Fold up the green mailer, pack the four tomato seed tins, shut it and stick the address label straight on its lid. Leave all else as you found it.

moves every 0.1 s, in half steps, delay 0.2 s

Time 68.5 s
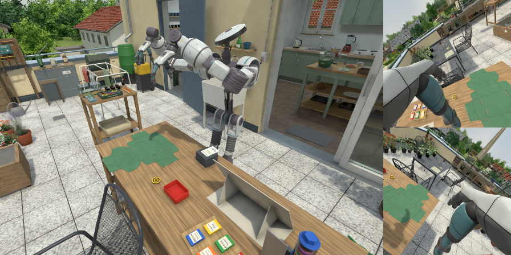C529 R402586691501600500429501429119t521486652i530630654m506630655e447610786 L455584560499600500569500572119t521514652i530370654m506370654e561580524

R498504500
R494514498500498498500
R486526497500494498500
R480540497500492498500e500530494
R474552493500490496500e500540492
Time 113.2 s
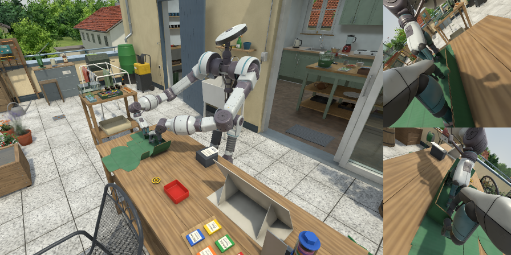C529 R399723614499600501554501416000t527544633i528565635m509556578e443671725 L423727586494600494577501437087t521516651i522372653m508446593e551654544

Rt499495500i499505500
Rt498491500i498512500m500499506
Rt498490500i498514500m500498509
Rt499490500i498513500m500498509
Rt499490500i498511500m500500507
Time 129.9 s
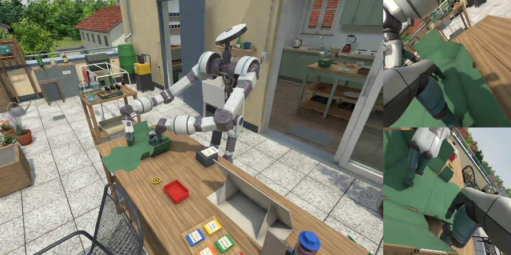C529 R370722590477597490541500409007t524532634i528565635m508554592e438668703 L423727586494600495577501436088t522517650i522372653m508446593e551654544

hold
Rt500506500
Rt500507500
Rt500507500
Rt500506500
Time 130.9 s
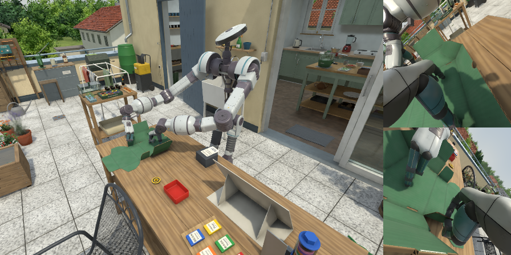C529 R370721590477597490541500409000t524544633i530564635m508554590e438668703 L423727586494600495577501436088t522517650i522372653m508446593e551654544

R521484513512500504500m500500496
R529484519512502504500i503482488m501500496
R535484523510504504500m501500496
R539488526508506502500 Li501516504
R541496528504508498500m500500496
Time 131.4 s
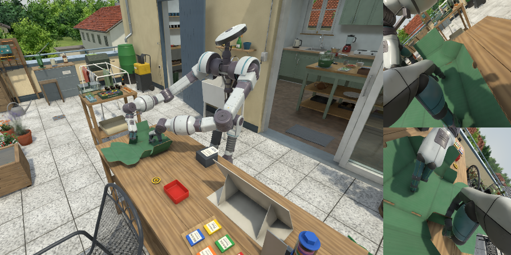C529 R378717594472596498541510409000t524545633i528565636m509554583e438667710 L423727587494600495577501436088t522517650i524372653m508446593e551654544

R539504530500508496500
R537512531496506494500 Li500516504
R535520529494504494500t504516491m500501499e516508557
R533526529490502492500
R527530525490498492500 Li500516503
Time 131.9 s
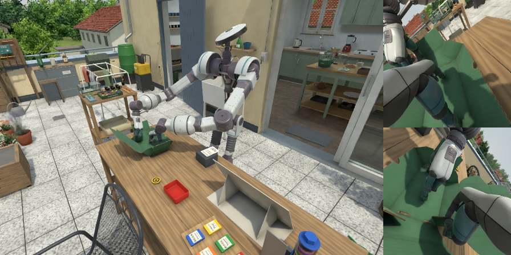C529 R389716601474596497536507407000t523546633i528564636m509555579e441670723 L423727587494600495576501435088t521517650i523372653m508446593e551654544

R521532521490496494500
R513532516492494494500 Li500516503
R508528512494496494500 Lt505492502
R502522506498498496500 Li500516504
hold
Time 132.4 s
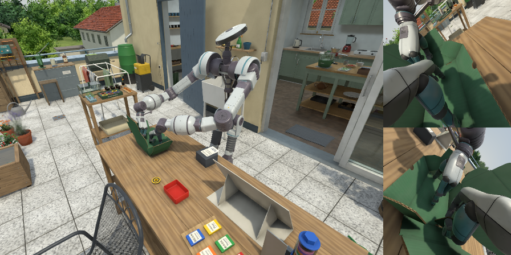C529 R395721605478597487539497408000t524546633i528564635m509555579e445672731 L423727587494600495576501435088t521517650i522372653m508446593e551654545

hold
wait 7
Lt501497502i500499500
hold
hold
hold
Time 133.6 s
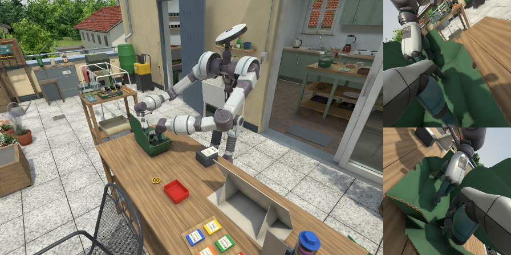C529 R395721606478597486540496408000t524546633i528564635m509555579e446673733 L423727587494600495576501435088t520517650i521372653m508446593e551654545

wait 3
Lt503497501i501500500
hold
R494512498 L500524494
R494514496 L500484494t503496502
L500438494500496498500t504497502
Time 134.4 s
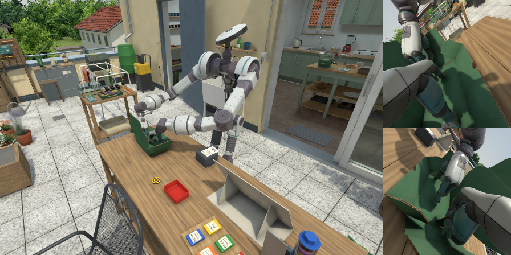C529 R395721606478597486540496408000t524546633i528564635m509555579e446673733 L423727587495600494577500436087t520516651i521370652m508446593e551654544

R494512498502500500500 L500402492502494500500t502499501e509450468
L511400486504486502500t499500500
L527420479508476504500t499501499
L535434471512468506500
L535438465512464506500
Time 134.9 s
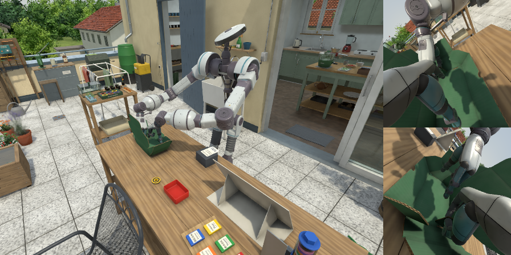C529 R394721605478597486540496408000t525545633i528564635m509555579e445673732 L424710585495600494580501440084t523512652i522370653m508446593e553646538

R502514500502506498500 L535442465512464506500t499501500
R504514496502518498500 L533444467510466506500
R504514492502526500500 L533452471510466506500e557494476
R504514488502530500500 L533462473510464506500
R504514488502530500500 L531478477512464506500
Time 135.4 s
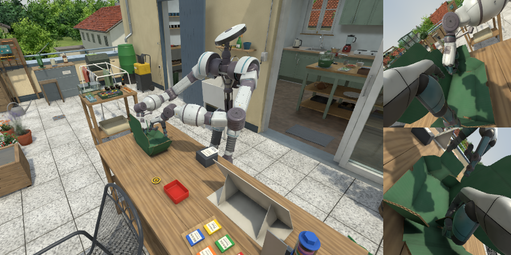C529 R395722604478597487535496406000t525545633i528564635m509555579e446673733 L433691576489599501594511468086t521514652i522370653m508446593e570643528

R504514488502530500500 L529498483512466506500
R502514490502528500500 L527508485510466506500
R500514490502524498500 L528510487508464506500
R500514494502516500500 L528508487508464508500
R500514498500508500500 L528510487510464508500
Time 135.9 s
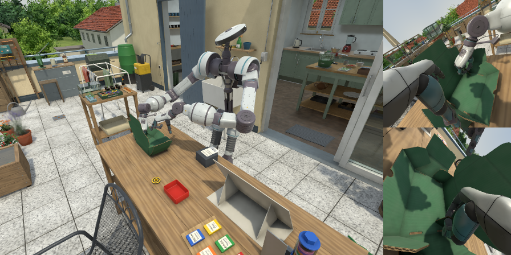C529 R396722601475597494508496400000t524546633i528564635m509555579e449677731 L442685570481598506598519504085t521514652i522370653m508446593e585649526

L528510487510466506500e536536511
L528508489510466506500e531532513
L526506487508464506500e529536515
L528508487508464506500e527540519
L528510489510464506500e525540521
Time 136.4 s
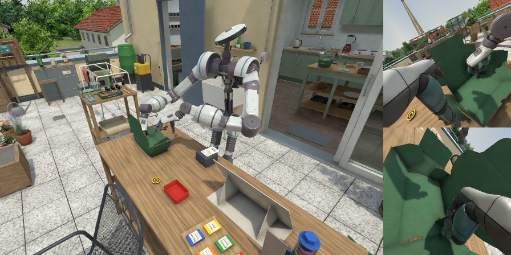C529 R396722600475597495503495400000t524546633i528564635m509555579e450678731 L448685567473596507591523533085t521514652i522370653m508446593e593657529

L528512491510464506500
L530520497508464506500
L534532507508466506500
L537540513508466506500
L537544517508464506500e522552541
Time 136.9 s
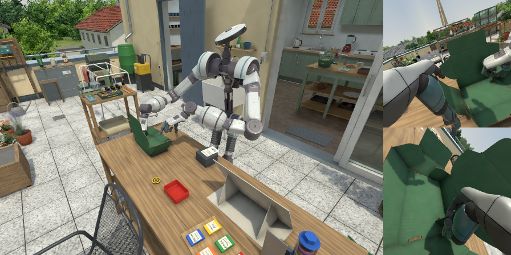C529 R396722600475597495503495400000t524546633i528564635m509555579e450678731 L456687564465593506574524563085t521514652i522370653m508446593e600667534

L533560517506472510500e532552543
L525584515503484516500e554550544
L516598507497500522500e572544539
L508582496489512526500e575526527
L500558498487514523500e555516518
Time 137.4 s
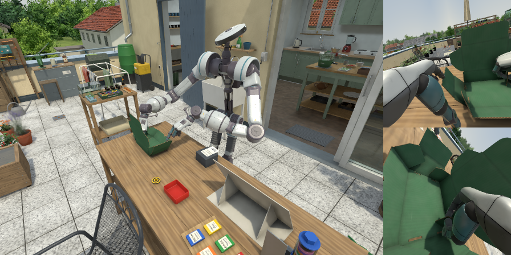C529 R396722600475597495503495400000t524546633i528564635m509555579e450678731 L465703567453588501552526581085t521514652i522370653m508446593e613683547

L485530515490512512500
L473514529496508506500
L469506531498506502500
L471508531498504502500
L469506529496504502500e470512513
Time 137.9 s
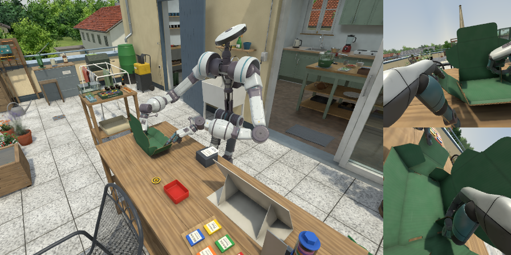C529 R396722600475597495503495400000t524546632i528564635m509555579e450678731 L462712569442581499554540574085t521514652i522370653m508446593e617686550

L477506523498504502500e478508507
Le488502502
L498504502500500500500
hold
hold
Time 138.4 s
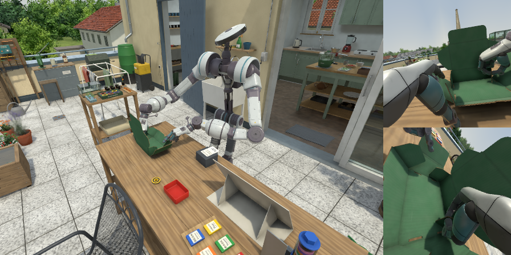C529 R396722600475597495503496400000t524545632i528564635m509555579e450678731 L456713575440580500556542571085t521514652i522370653m508446593e612688553

R498516502t502515493i504483488
R500526504
R502538506 L498502500
R502548506
R502550506t502516492i503484490
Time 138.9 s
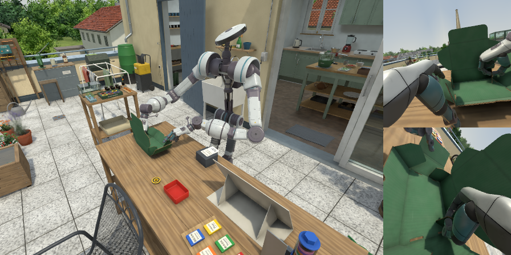C529 R396723600475597495503495400000t524545632i528564635m509555579e450678731 L457713575440580499556542571085t521514652i522370653m508446593e612688553

R504556506
R502550504
R502550504
R502550504
R500550504
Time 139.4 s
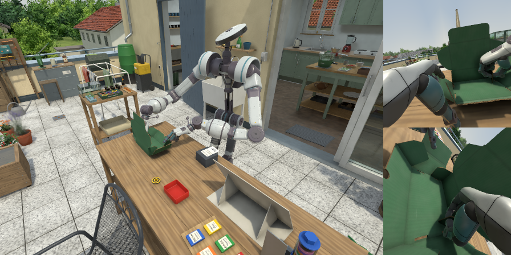C529 R397726601474596494503495400000t521545630i529563634m509557576e452679732 L457713576440580499556542571085t521514652i522370653m508446593e612688553

hold
hold
hold
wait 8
R500550504
hold
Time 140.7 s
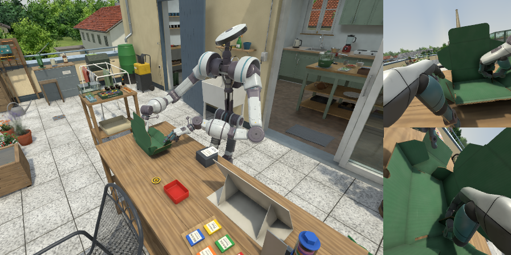C529 R397726601474596495503495400000t521545630i529563634m509557576e452680732 L457713576440580499556542571085t521514652i522370653m508446593e612689553

hold
R500552504
hold
hold
hold
hold
hold
hold
hold
hold
hold
hold
hold
R500554504
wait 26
L496474492502494496500
L497444486504488494500e477488487
L503434476504486492500
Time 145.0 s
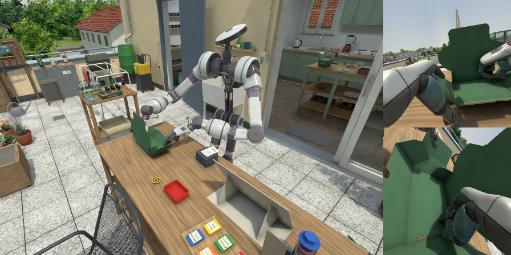C529 R397726601474596495503495400000t521545630i529563634m509557576e452680732 L457712575440580499556542572085t521514652i522371653m508446593e612689553

L513448463502488492500
L526472449500490492500
L534492439500492494500e539474472
L537508434500494496500e549472472
R500552504 L534516437500496496500e551474478
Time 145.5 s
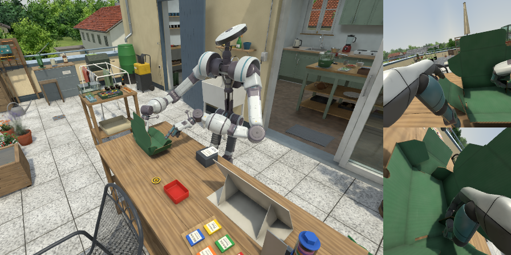C529 R397726601474596494503495400000t521545630i529563634m509557576e452680732 L463698567445583494550538578085t521514652i522371653m508446593e610685549

R498546504 L520542453504500496500e542488490
R496536502 L503562472508502498500e526498501
R494528500 L486576495510504498500e510510510
R492520498 L472564509508508502500e495514514
R490512498 L459538532506510504500e479518517
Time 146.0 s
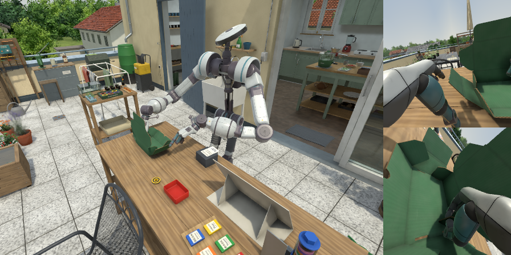C529 R397726601474596495503496400000t521545631i529563634m509557576e451680732 L469709556447585498550534580085t521514652i522371653m508446593e622681545

R488504498 L454514546502510506500e467520519
L460502542498508506500e469516519
Ri503484488 L473504533496504504500e479514517
L481506527496502504500
R504512502 L483506525496504504500
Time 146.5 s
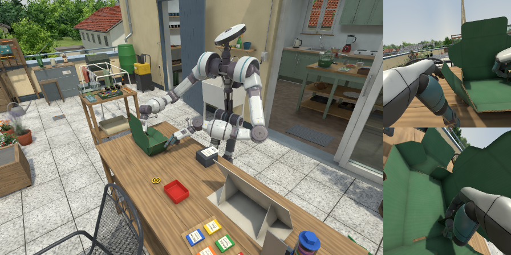C529 R395724600475597495503496400000t521545631i529563635m509556578e450679731 L458712564443582502554536576085t521514652i522371653m508446593e615685549

L483506523494504504500
L481504525494504504500
L481506527496502504500
L483506523496502504500e484510513
L489506516i499500500
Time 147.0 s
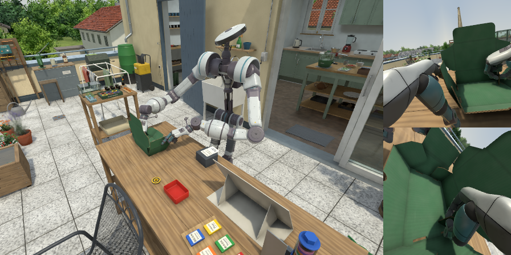C529 R395724600475597495503495400000t521545631i528563635m509556578e451679731 L454712570440580500555541573085t521514652i522371653m508446593e611688552

hold
L500508500500500500500
hold
hold
hold
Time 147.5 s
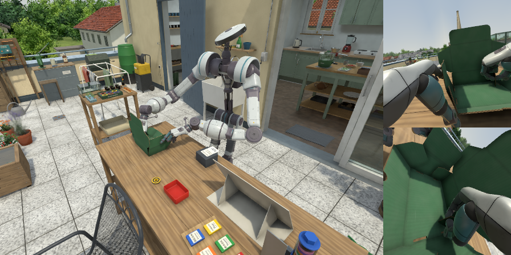C529 R395725600475597495503495400000t521545631i528563635m509556578e451679731 L452712572439579499555544572085t521514652i521370653m508446593e609689554

hold
L500506500
L500508500
hold
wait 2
R502516502
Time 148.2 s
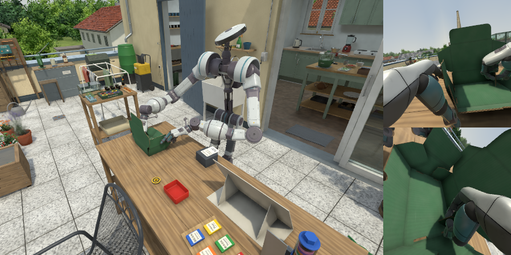C529 R395725600475597495503495400000t521545631i528563635m509556578e451679731 L452713572439579499555544572085t521514652i521370653m508446593e609689554

R504528504
R504538506
R506548508
R508558508
R508562506
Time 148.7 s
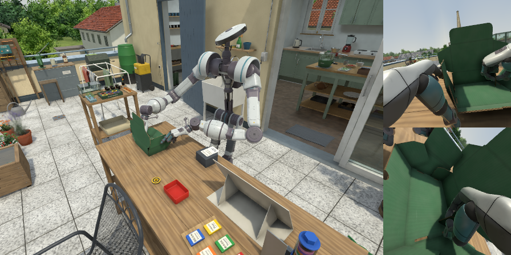C529 R396725600474596494503495400000t521545631i528563635m509556577e451679731 L452712572439579499555544572085t521514652i521370653m508446593e609689554

R508562506
R506558506
R504554506
R504550504
hold
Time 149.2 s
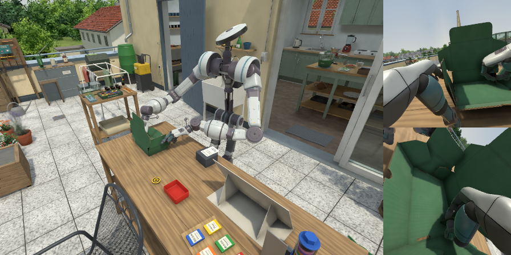C529 R396726601473596495503495400000t518544630i528562634m509556575e452679731 L453713573439579499555543572085t521514652i521370653m508446593e609689555

R504550504502502496500
Li501500500
hold
hold
hold
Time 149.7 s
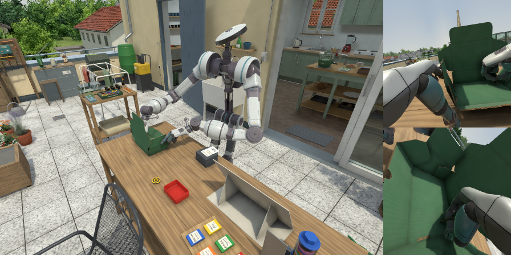C529 R396726601473596496503496400000t518544630i528562634m509556575e452680731 L453713572439579499555543572085t521514652i521371653m508446593e609689555

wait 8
R504552506
hold
hold
Li501501500
Li501502500
Li501502500
Li501503501
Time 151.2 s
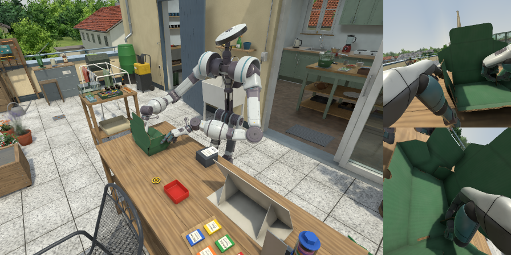C529 R396726601473596495503496400000t518544630i528562634m509556575e452680731 L452713572439579499555543572085t521514652i522371653m508446593e609689554

Li501505502
Li500506502
Li500507502
Li500506502
Li501506501
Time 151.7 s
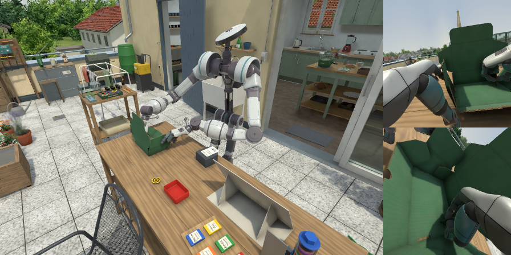C529 R396726601473596495503496400000t518544630i528562634m509556575e452680731 L452712572439579499554544572082t521514652i522377654m508446593e609689554

R504554506 Li501505501
hold
Lt500499500i500504502
L488504504498492502500t500496501i499505500
L478504511496480506500t500493501i499507499
L474504511498478506500t500491501i500506499
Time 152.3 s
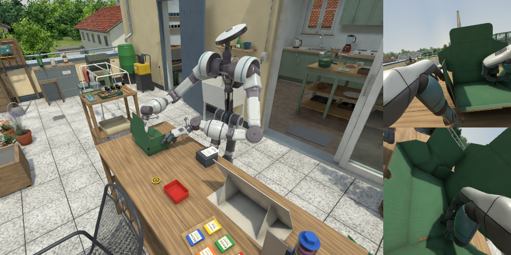C529 R396726601473596495503496400000t518544630i528562634m509556575e452680731 L452712572439579499554544572079t521513652i522381656m508446593e609689554

L472500505502480506500t500492500i500501499
L472496495506484502500t500490502i501506501m500500499e465514523
L470492493510488496500t501479503i502518501m500500496
L470490491510490494500t502468502i503530499
L470492493508490496500m500500496
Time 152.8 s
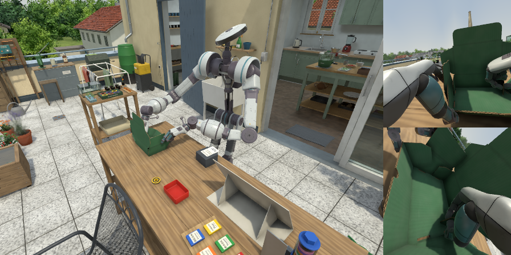C529 R396726601473596495503496400000t518544630i528562634m509556575e452680731 L448712573436576489539544581061t520500654i521391655m508446592e600697565

L472494495506490498500t502470494i503526493m500500496
L472492493502490498500t503481495i502514496m500500496
L470492495498490498500t504484495i501508498m500500496
L472492501496488498500t503492498i500505500m500500496
L472494513492488500500t504498500i500501501m500500496e461504522
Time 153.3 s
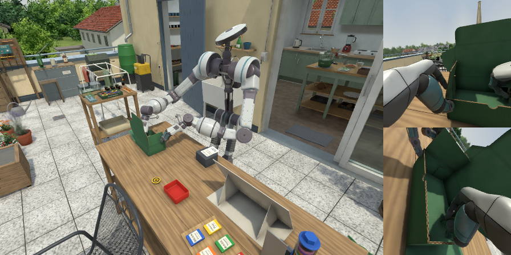C529 R396726601473596495503496400000t518544630i528562634m509556575e452680731 L443709572440579488533539586019t519472653i523420652m508446585e592698568

L471496523486490501500i500501501m500499497
R506556504 L465500533486492499500t505499501i500501501m500499499
R504558504 L462506542488496496500t505500501i500502500m500500502
R504558506 L462508540498498492500i501503499m500501503
L463514529505500486500t505500500m500501504
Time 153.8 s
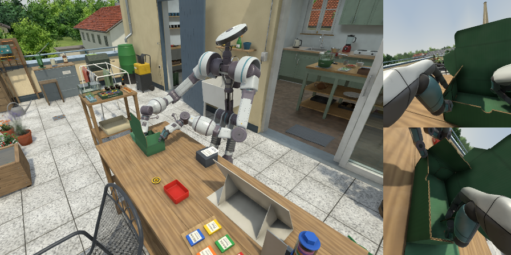C529 R396727601473596495502496400000t517544630i528562634m509557575e452680731 L440707574442578476526545585024t516473652i522414655m508445580e585699573

L463516517513504477500t503500500m500500504e454490508
L466518507517508473500i501505499m500500504e458484496
L474518501513508479500m500500504
Lm500500503
L486516501t505499500m500500502
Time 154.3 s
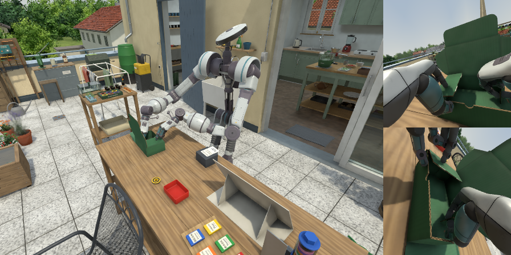C529 R396727601473596495502496400000t517544630i528562634m509557575e452680731 L433708581454587482534536587027t517476653i522411655m508446587e573697577

Lm500500502
Li500504500
L494512498498500502500t504502501i500500501
L504510500494498504500t503510501i499490501m500500502
L504510498494496502500t503516501i499481500m500500503
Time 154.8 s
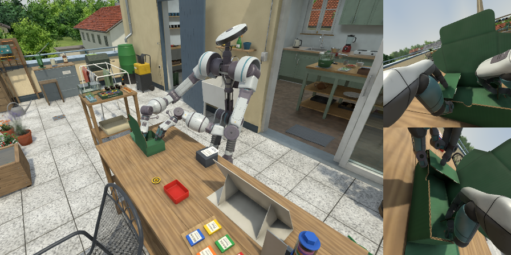C529 R396727601473596496503496400000t517544630i528562634m509557575e452680731 L433709581456588483535534587027t518476653i522411655m509446590e573697577

L496510496t501514500i499482499
R504556506 L488506494t502510499i500488499
L486508495502500498500t502506499i500496499
L486508495504500496500
L486508495506502494500t502501500i500501500
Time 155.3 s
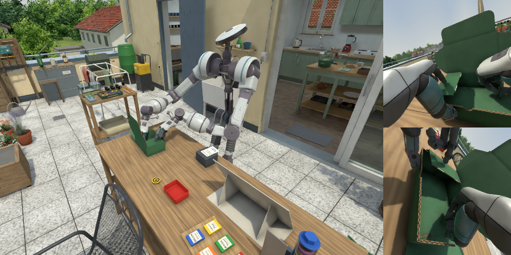C529 R396727601473596495503496400000t518544630i528562634m509557575e452680731 L434710581454587479533538586057t520495653i521390655m509446593e574698578

L486510495508504492500t502499500
L484510493510506490500t503497500
L482510493511508486500t503497501
L480514491515512483500t503496501e481482481
L477518487515514479500t503495501
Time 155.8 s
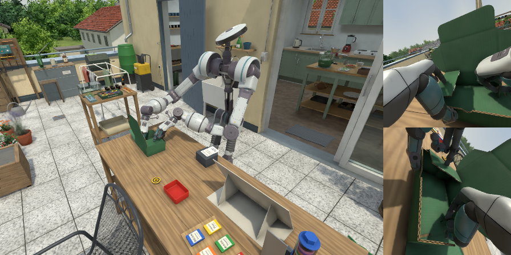C529 R396727601473596495503496400000t517544630i528562634m509557575e452680731 L432710580459590486538531587060t520498652i521389654m509446593e571696576

R504558504 L479522483517518477500t502496501
L481522485513514483500t501493501i501507501m500500499
L488520488510506492500t500489501i501511501m500500496
Lt500483501i502514501
Lt500482500i501515500m500500496
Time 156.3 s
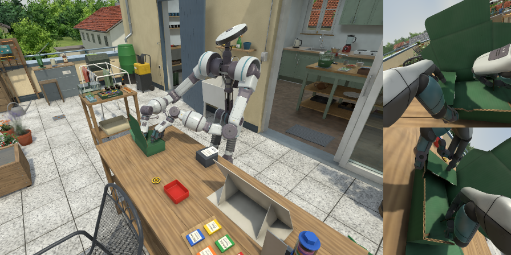C529 R396726601473596495503496400000t518544630i528561634m509557575e452680731 L429711579470595498552518584060t522498653i521389654m509446592e567692572

Lt500486500m500500496
Li500507500m500500496
Lt500493500i499501500m500500496
Lt500496500i499498500m500500496
Lt500498500i499497500m500500496
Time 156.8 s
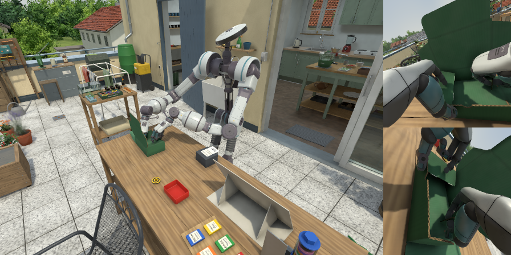C529 R396726601473596495503496400000t518544630i528561634m509557575e452680731 L429711580471596500552516584048t522491654i522400655m509446586e567692572

Lt499499500i499496500m500499498
Lt499499500i499495500m500499502
L493514486504502492500t499500500i499494500m500500504
L491516482505506486500m500501505
L491516478505506486500i499494500m500500504
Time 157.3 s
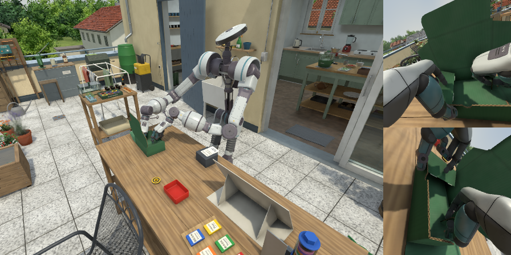C529 R396726601473596495503496400000t518544630i528561634m509557575e452680731 L429711579471596500552516584050t522493653i522399655m509445582e567692572

L495516478506506488500t500499500m500500504
L499518474506504488500
L501518470504502488500m500500502
L503516466499504486500
L507516466491510484500m500500501
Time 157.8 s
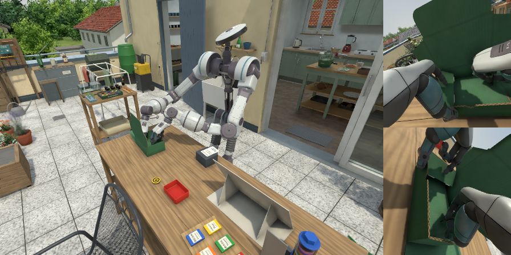C529 R396726601473596495503496400000t517544630i528561634m509557575e452680731 L429712577481598506559507581054t522496653i523398655m509446589e565689569

L507518466485514483500m500500501
L507520468481518481500m500500501
L505516470479522481500e493470466
L505516472479522481500m500500501e495470466
L503516474485514487500
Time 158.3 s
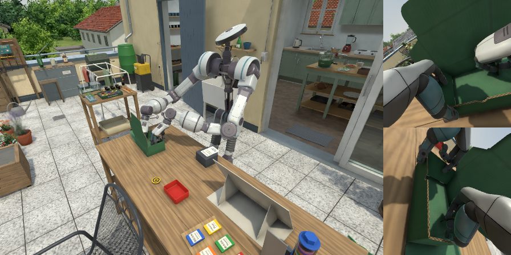C529 R396726601473596495503496400000t518544630i528561634m509557575e452680731 L432714572494600497570506571054t522497653i524399655m509446591e563683562

L501514480494504492500
hold
L501514480500496496500
hold
hold
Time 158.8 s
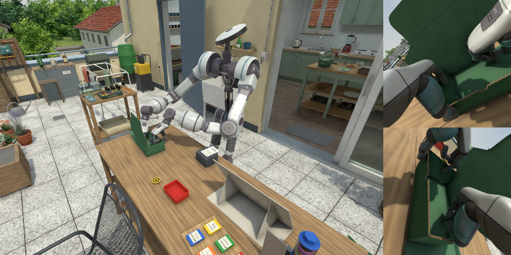C529 R396726601473596495503496400000t517544630i529561634m509557575e452680731 L433714570499599489578508562053t522495653i525399655m508446591e563680559

L501516482508496502500
L501520482518500509500
L501526482516500509500
L501532482508498504500
L499536484
